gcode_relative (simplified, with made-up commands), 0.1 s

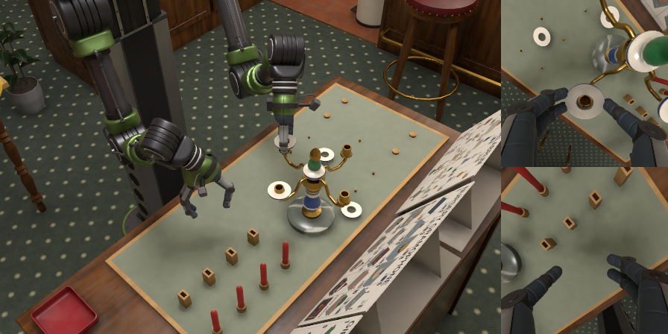R 524 -250 145, 13 -4 -99, -56 -83 -4, 65, tips 0 -42 145, 12 41 146, -12 41 146. L 558 -8 224, 0 3 -100, 62 -78 -3, 49, tips 0 35 145, 12 -31 147, -12 -31 146. Base. Camera 1182 -725 1112, -50 48 -72, 72 70 -4

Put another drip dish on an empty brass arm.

T2 G91 G1 X0.0 Y0.0 Z-3.8 A0.0 B0.0 C0.0 S34.0
